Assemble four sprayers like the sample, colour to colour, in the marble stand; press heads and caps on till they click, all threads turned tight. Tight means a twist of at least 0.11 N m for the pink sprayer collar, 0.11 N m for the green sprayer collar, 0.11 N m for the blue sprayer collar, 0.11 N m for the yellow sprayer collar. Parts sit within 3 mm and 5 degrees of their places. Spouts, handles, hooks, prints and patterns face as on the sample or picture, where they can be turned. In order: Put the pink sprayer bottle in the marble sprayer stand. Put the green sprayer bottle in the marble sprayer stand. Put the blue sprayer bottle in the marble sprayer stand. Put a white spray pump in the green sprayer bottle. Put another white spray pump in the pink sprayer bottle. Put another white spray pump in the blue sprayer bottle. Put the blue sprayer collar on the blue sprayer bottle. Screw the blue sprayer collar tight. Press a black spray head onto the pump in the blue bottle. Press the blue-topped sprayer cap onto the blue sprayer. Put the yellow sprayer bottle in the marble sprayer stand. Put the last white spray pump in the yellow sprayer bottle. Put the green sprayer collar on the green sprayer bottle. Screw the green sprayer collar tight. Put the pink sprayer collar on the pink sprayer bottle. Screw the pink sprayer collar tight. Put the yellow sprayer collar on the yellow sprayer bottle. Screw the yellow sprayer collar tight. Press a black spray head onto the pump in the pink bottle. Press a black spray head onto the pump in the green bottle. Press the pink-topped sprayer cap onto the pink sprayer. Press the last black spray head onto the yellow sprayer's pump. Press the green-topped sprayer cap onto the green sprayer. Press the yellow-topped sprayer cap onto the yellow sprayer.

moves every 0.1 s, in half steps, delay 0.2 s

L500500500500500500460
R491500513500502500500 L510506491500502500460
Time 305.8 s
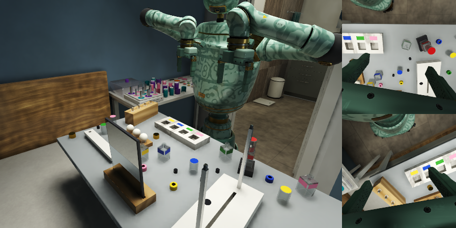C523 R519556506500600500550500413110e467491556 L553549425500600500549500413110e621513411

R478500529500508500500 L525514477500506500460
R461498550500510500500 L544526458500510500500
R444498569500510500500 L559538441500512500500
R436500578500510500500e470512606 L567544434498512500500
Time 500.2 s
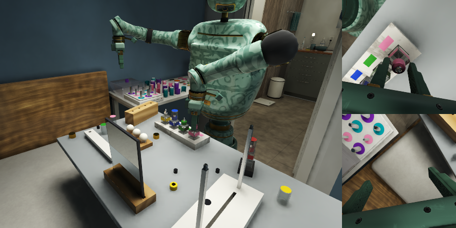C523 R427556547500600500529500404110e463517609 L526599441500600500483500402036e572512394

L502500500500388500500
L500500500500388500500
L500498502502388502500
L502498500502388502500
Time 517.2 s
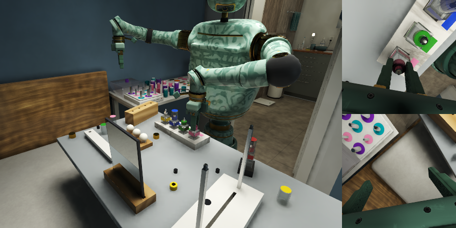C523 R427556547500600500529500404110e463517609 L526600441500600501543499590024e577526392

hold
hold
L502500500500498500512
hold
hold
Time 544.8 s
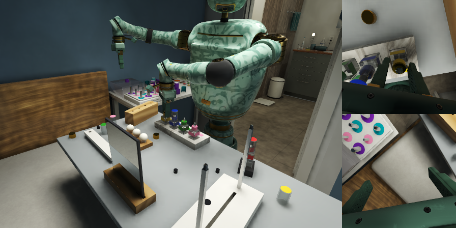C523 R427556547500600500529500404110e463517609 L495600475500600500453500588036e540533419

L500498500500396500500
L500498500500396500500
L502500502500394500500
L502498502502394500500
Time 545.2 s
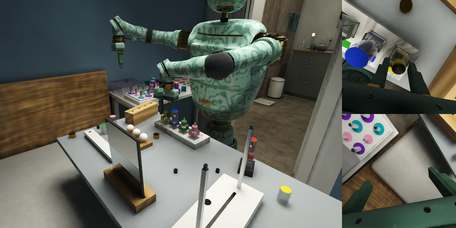C523 R427556547500600500529500404110e463517609 L495600475500600500407500537036e539528420

L500498500502394502500
L500500498500396500500
L502500500500396500500
L502498500500396500500
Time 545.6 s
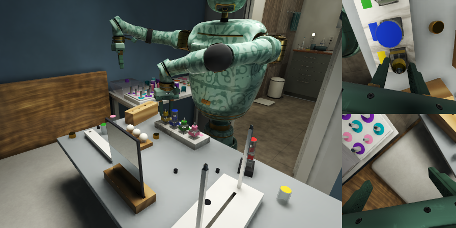C523 R427556547500600500529500404110e463517609 L495600475499600501409500458036e538522421

L502498500502394500500
L500498500502404500500
L500498500500444500500
hold
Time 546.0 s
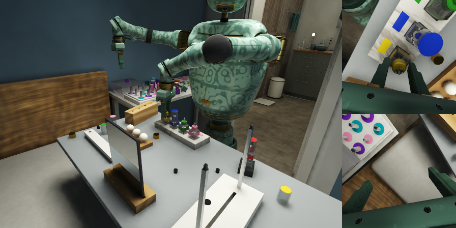C523 R427556547500600500529500404110e463517609 L495600475499600500467500406036e536516423

hold
L502500500500500500464
hold
hold
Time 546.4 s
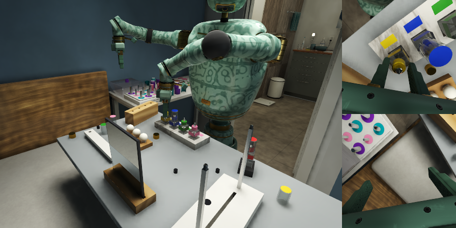C523 R427556547500600500529500404110e463517609 L495600475499600500491500400036e536514424

hold
L500500502500502500500
L500500502500530500500
L500500500500574500500
L500500500500600500500
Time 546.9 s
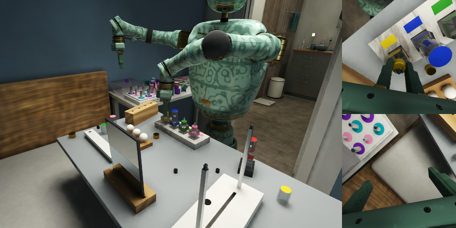C523 R427556547500600500529500404110e463517609 L495600475500600500491499400024e536514424

L500500500500608500500
L500500500500610500500
L502500500500610500500
L502500500500608500500
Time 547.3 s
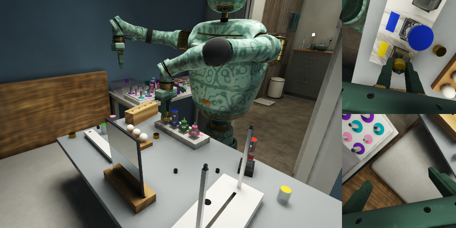C523 R427556547500600500529500404110e463517609 L495600475500600500423500436024e537521421

L500500500498610500500
L500500500498610500500
L502500500500610500500
L502500500500610500500e508532496
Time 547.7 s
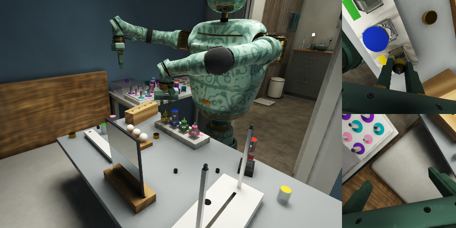C523 R427556547500600500529500404110e463517609 L495600475500600500401500514024e539527420

L502500500498610500500
L500500500498608500500
L500500500500608500500
L500500500500608500500
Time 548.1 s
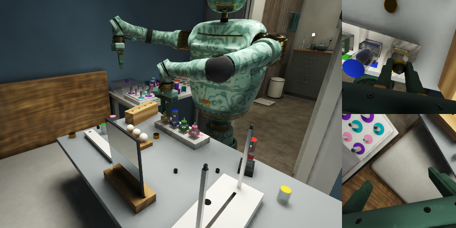C523 R427556547500600500529500404110e463518609 L495600475500600501436500577024e540532419

L500500500500608500500
L502500500500590500500
L502500500500562502500
L500500500500540502500
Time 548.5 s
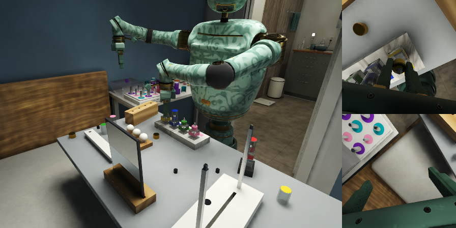C523 R427556547500600500529500404110e463518609 L495600475501600500513500599024e541538420

L500500500500524500500
L500500500500518500500
L500500500500518500500
L500500500498516500500
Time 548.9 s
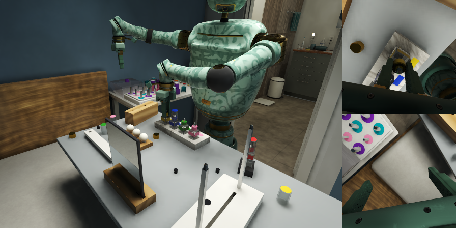C523 R427556547500600500529500404110e463518609 L495600475501600500547499588024e541540420

L500500500498516502500
L500500500500518502500
L500500500500518500500
L500500500500514500500
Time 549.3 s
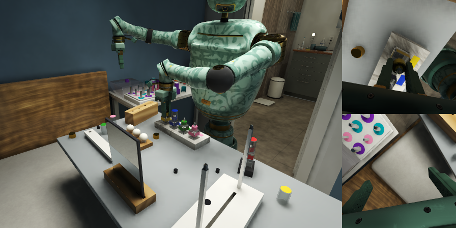C523 R427556547500600500529500404110e463518609 L495600475501600500557500582024e541541420

L500500500500510500500
L500500500500496500500
hold
hold
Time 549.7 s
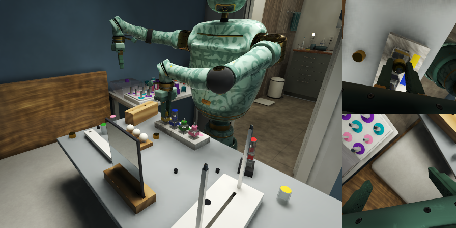C523 R427556547500600500529500404110e463518609 L495600475501600500565499576024e542541420

hold
hold
L500500500500500500512
hold
hold
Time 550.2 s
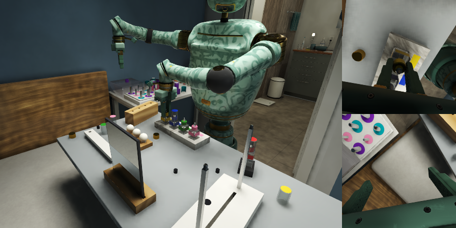C523 R427556547500600500529500404110e463518609 L495600475501600500563499578024e542541420

L502498500
L502484500
L502462500
L502446500500498500500
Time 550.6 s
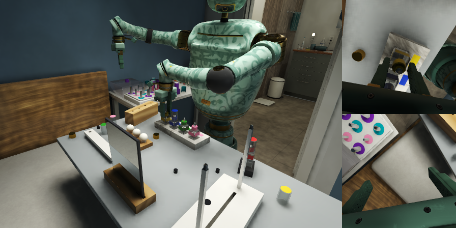C523 R427556547500600500529500404110e463518609 L495600475501600500563499578036e542541420

L504442496500494500500
L515450477500488500500
L529464452500480500500
L542478430500476500500
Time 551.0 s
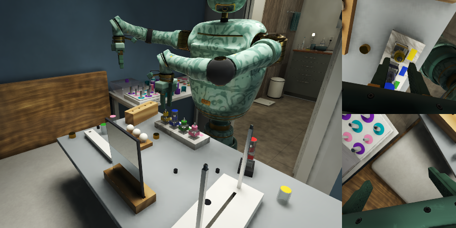C523 R427556547500600500529500404110e463518609 L496589474501600500560500580036e541533418

L550488417500474500500
L551496411500474500500
L553502411500476500500
L555508409498476498500
